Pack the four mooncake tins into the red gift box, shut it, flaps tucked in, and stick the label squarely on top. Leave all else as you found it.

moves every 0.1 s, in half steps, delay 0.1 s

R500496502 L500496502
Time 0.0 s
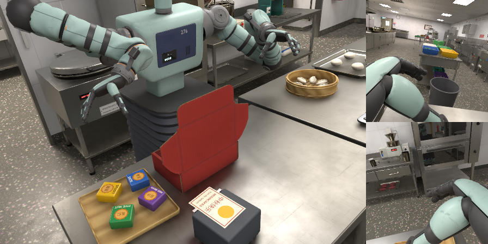C529 R443577409512561422401500485081t513490603i518589604m503590605e398518443 L564569470468549419415522548080t513510603i518411604m503411605e585605562

R499490504e505484505 L499490504e495498497
R499476506e526436524 L497474504e485492495
R497462505e555382548 L497462504498500500500e476482497
R497460504e577366561 L499462506e473478501
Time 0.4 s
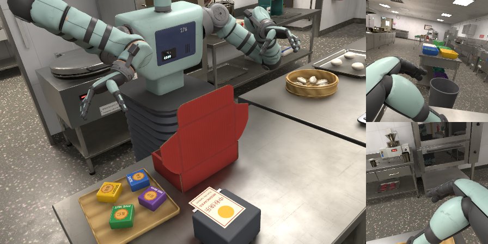C529 R443574409512561422401500485081t513490603i518589604m503590605e400512446 L564565469468549419415522548080t513510603i518411604m503411605e584604561

R499470504e566408546 L501474504500500500500e476486499
R502488502e533464517 L502492500e483502494
Le493506494
hold
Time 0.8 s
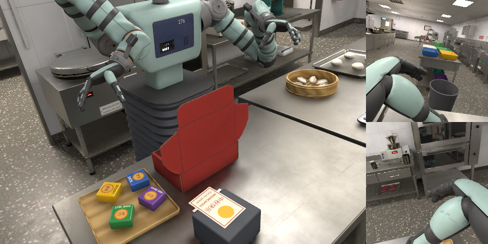C529 R443570410512561421401500485081t513490603i518589604m503590605e413492455 L565561470468549419415522548080t513510603i518411604m503411605e579601561

hold
L499494504500500500500
Rt500503501i500497501m500497500
R499496506501504496500t500505501i500495501m500495500
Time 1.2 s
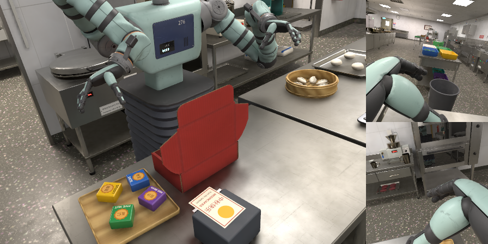C529 R443570409512561422401500485081t513490603i518589604m503590605e412493455 L565561469468549419415522548080t513510603i518411604m503411605e579602561

R499496506504510493500m500495500e491508494
R497496505505518487500t500505501i500496501m500498500e480514490 L498498502
R492496507508524483500t500511502i500492501m500496500e474518488
R492496511510526480500t499500500i500500499m500499500e470522488
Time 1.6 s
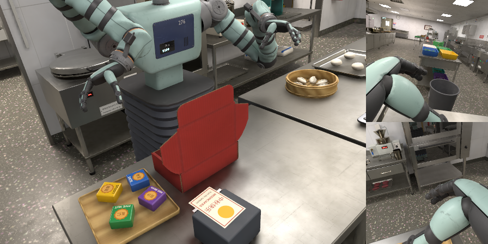C529 R442570410508563422400508496076t513496605i518583606m503585605e410494454 L565561470468549419415522548080t513510603i518411604m503411605e579602561

R493496513510528480500t500497499i500502499e468526485
R494496511508528479500t500495499e468528485
R494496511509528477500i500502500e473522490
R494496511511528478500e480510498
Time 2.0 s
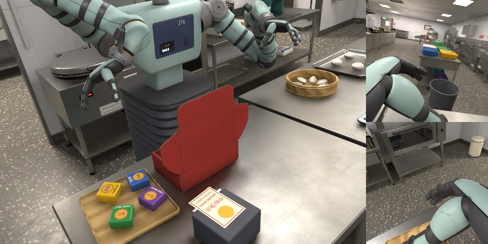C529 R441570412503567426404523518076t512495605i518583605m503583605e402500451 L564561470468549419415522548080t513510603i518411604m503411605e579602561

R494498511510528480500e485508501
R496500511510526480500e483510503
R496500511511526478500
R496498511513528478500
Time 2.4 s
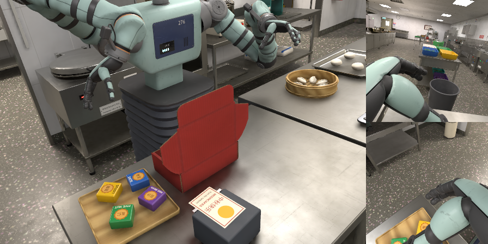C529 R439570414500573432415536539077t512495605i518584605m503584605e398502452 L564561470468549419415522548080t513510603i518411604m503411605e579602561

R495500513513528478500
R495504513511526478500
R497506514511526478500
R499506514513526478500
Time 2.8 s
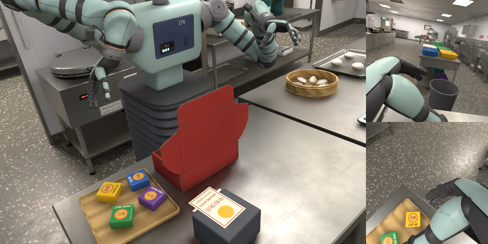C529 R439572417499579439433545559077t512495605i518584605m503584605e392506452 L564561470468549419415522548080t513510603i518411604m503411605e579602561

R503510515512526480500
R507518516512526480500
R510528519513526478500
R515546526513526478500
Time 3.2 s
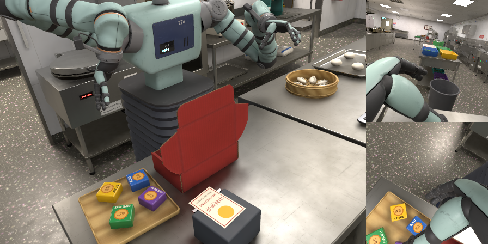C529 R440576420501585447454548575077t512495605i518584605m503584605e388511451 L564561470468549419415522548080t513510603i518411604m503411605e579602561

R516558530512528480500
R506558530512530482500
R492550529512530484500e457580489
R480544528511530486500e442626494
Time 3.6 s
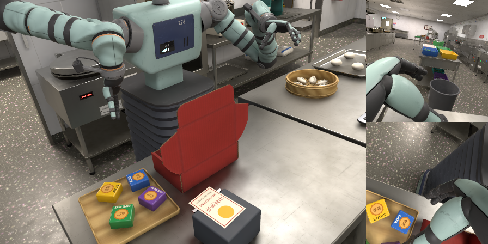C529 R442589426503589454479545587077t512495605i518584605m503584605e384518448 L565561470468549419415522548080t513510603i518411604m503411605e579602561

R472542525513532488500e443628509
R477542512513532488500
R490542500515530489500
R507544485515530487500
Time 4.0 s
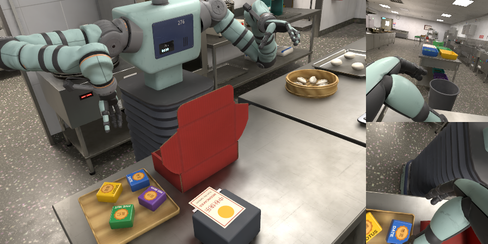C529 R438599430502593463505537593077t512495605i518584605m503584605e373543450 L564561470468549419415522548080t513510603i518411604m503411605e579602561

R522546472517528485500e509554488 L504498503e500498500
R531548461517528485500e519570479 Le498502500
R538550455516526483500
R545552450516526483500
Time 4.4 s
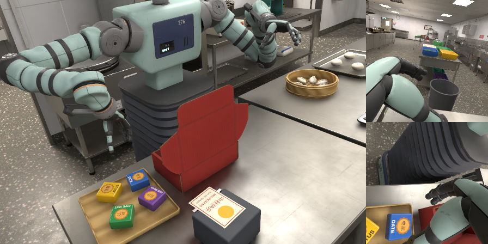C529 R444612421507597477532520593077t512495605i518584605m503584605e376559447 L565561469468549419415522548080t513510603i518411604m503411605e579602561

R550552445518526483500
R555552442518526483500
R555550440516526483500
R550542447513522486500
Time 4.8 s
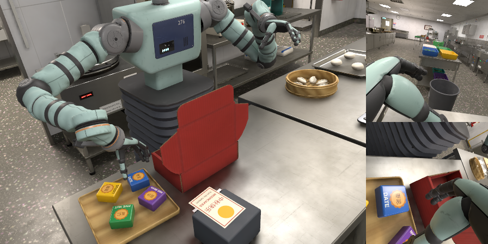C529 R456625409515598490551501586077t512495605i518584605m503584605e387576441 L564561469468549419415522548080t513510603i518411604m503411605e579602561

R539532459508516489500
R526518475504512493500
R513508486501506496500
R505500495500502498500
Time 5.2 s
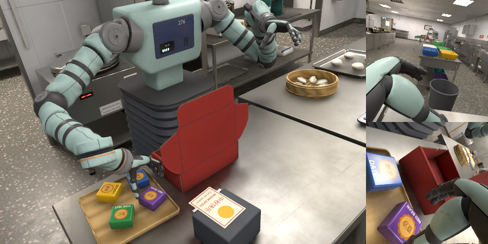C529 R462630402520598494559493581077t512495605i518584605m503584605e394581439 L564561469468549419415522548080t513510603i518411604m503411605e579602561

hold
hold
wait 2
R499494504
R499492504
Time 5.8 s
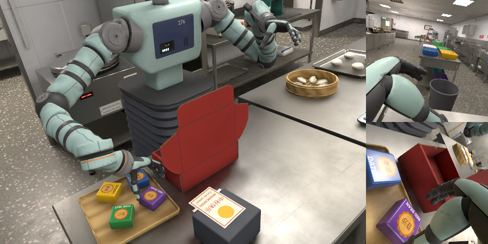C529 R463630402520598494559493581077t512495605i518584605m503584605e396582438 L564561469468549419415522548080t513510603i518411604m503411605e579602561

hold
hold
hold
R502508502t500501500i500499500
R502522502500502500500t500508501i500495501m500497500
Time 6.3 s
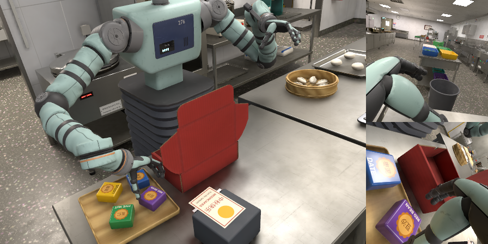C529 R463630402520598494559493581077t512495605i518584605m503584605e395582438 L564561470468549419415522548080t513510603i518411604m503411605e579602561

R501532504t500502500i500498500m500498500
R501534504t500504501i500496501m500498500
R500528502t500513501i500491501m500495500
R502518502t500501500i500499500m500499500
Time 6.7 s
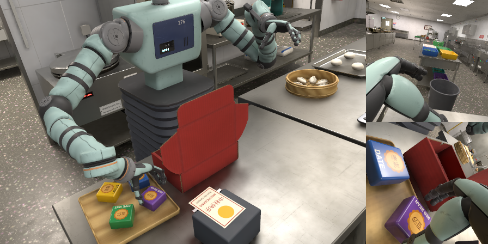C529 R463637402520598494559493580070t513499605i518580606m503582605e397585440 L564561469468549419415522548080t513510603i518411604m503411605e579602561

R500508502t500506500i500497500m500497500
Rt500504500i500498500m500498500
Rt500494499i500503499m500501500
Ri500505499
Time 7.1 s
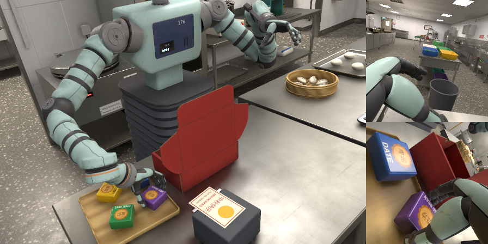C529 R463640402520598494560493580058t513506606i518575606m504578605e398587440 L564561469468549419415522548080t513510603i518411604m503411605e579602561

Rt500492499m500497500
Rm500490500
Rm500488500
hold
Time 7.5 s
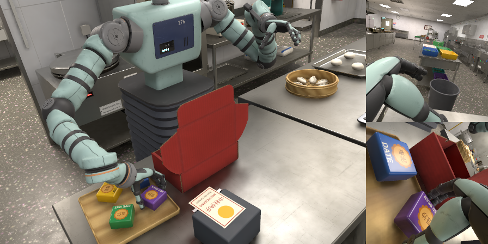C529 R463640402520598494560493580067t512498605i518580605m504575605e398587440 L564561470468549419415522548080t513510603i518411604m503411605e579602561

Rt500507501i500494501m500501500
Rt501517500i500488500m500500499
Rt501523499i500485500m500497499
Rt501518499m500494499
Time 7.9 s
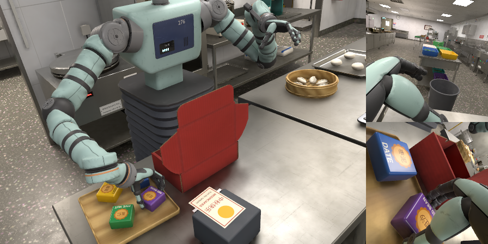C529 R463640402520598494560493580057t513503605i518574606m504571605e398587440 L564561470468549419415522548080t513510603i518411604m503411605e579602561

Rt500517498i500488499m500489498
Rt500517498m500488498
Rt500518498
Ri499490499m500490498
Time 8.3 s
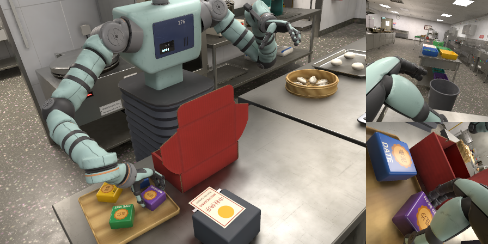C529 R463640402520598494560493580053t513505605i518571606m503570605e398587440 L564561469468549419415522548080t513510603i518411604m503411605e579602561

hold
R501488504
R501478504
R501458506
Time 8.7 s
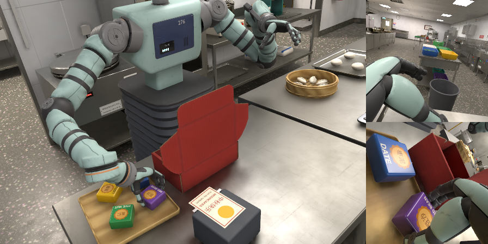C529 R463639402520598494560493580053t513504605i517570605m503570605e398587440 L564561469468549419415522548080t513510603i518411604m503411605e579602561

R503438513498502500500
R512430531498508498500
R520430553501514496500
R524438570503518496500t499520499m501491499
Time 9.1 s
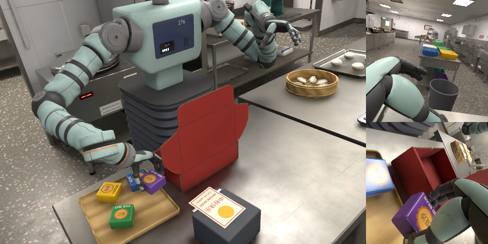C529 R465626407521597492563493577053t513504605i517570605m503570605e393581440 L564561469468549419415522548080t513510603i518411604m503411605e579602561

R528452579503518496500
R540468580505518497500
R551482580504516501500e499512506
R550486582502514502500
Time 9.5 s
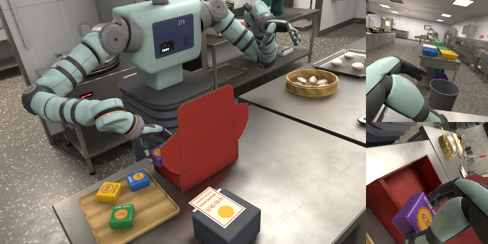C529 R472618423520597490573491568053t512504605i517570605m504570605e385577444 L564561470468549419415522548080t513510603i518411604m503411605e579602561

R544486583500512502500
R530502570500508500500
R518522551500506500500
R508526528
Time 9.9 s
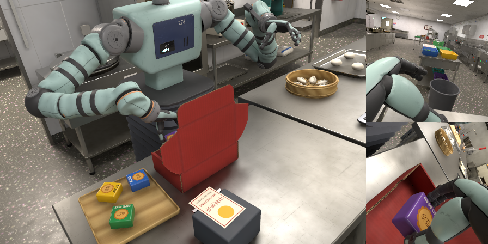C529 R481618439518598488578493562053t512504605i517570605m504570605e386580444 L565561470468549419415522548080t513510603i518411604m503411605e579602561

R504518511
hold
hold
hold
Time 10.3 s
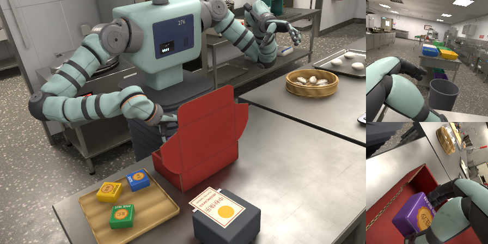C529 R482622441518598488579493561053t512504605i517570605m504570605e387583445 L564561469468549419415522548080t513510603i518411604m503411605e579602561

hold
R500514502500496500500
R500534502500494500500
R500548502500494500500
R500556502
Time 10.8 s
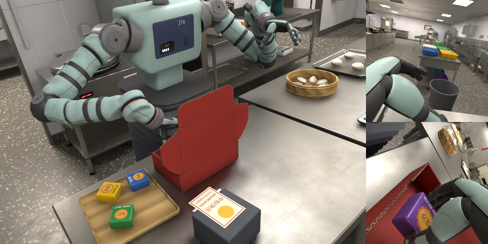C529 R482626441518598489577493563053t512504605i517570605m504570605e387585446 L564561470468549419415522548080t513510603i518411604m503411605e579602561

R500554502500498500500
R499544504e510530519
R500528502e507522514
R500514502e505512507
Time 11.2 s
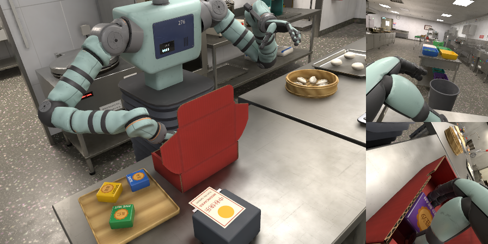C529 R482638441518598490576492565053t512504605i517570605m504570605e389592450 L564561470468549419415522548080t513510603i518411604m503411605e579602561

R500504502
hold
hold
Rt500515499i500493500m500493499
Rt500505500i500498500m500498500
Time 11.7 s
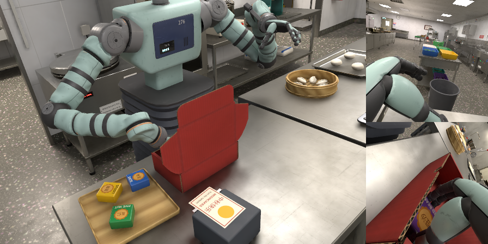C529 R482640441518598490576493565053t512504605i517570605m504570605e389594451 L565561470468549419415522548080t513510603i518411604m503411605e579602561

Rt500499500i500501500m500501500
R500498502t500499500i500501500m500501500
Rt500499500i500502500m500502500
Rt500498500i500502500m500502500
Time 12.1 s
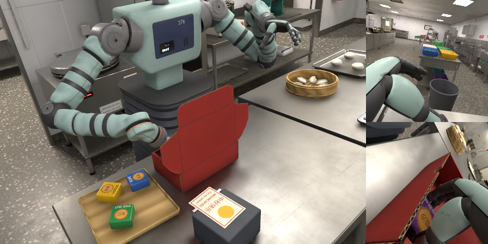C529 R482640441518598490576493565057t512502605i518572605m504571605e390594451 L564561470468549419415522548080t513510603i518411604m503411605e579602561

Rt500494500i500507500m500507500
Rt500491500i500511500m500511500
Rt500494500
Rt501499500
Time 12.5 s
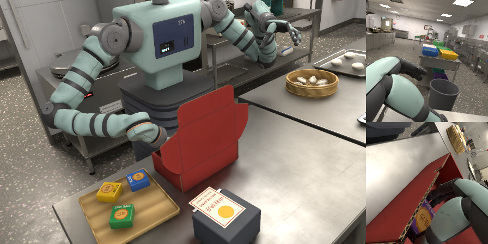C529 R482640441518598490576493565070t512497605i518579606m504578606e390594451 L564561470468549419415522548080t513510603i518411604m503411605e579602561

R500496502
R500490502
R500480502
R499458504t500499500
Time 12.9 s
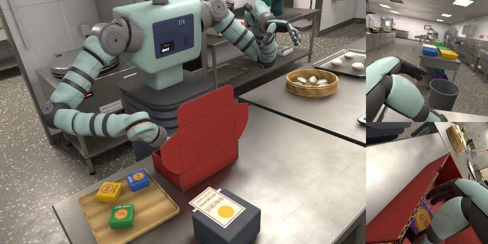C529 R482639441518598490576493565076t513496605i518584605m504583605e389594451 L564561470468549419415522548080t513510603i518411604m503411605e579602561

R497436505502500502500
R488420508503502505500
R478418508505504505500
R454444496507508508500
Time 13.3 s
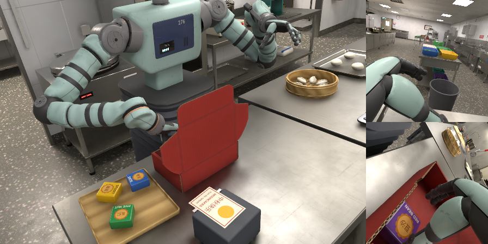C529 R481627441516598490577494564077t513495605i518584605m504583605e387585447 L565561470468549419415522548080t513510603i518411604m503411605e579602561

R431476479508510510500e452450516
R422492461507512508500e454460525
R423498447505512505500e460468526
R428512442505512503500e473482523
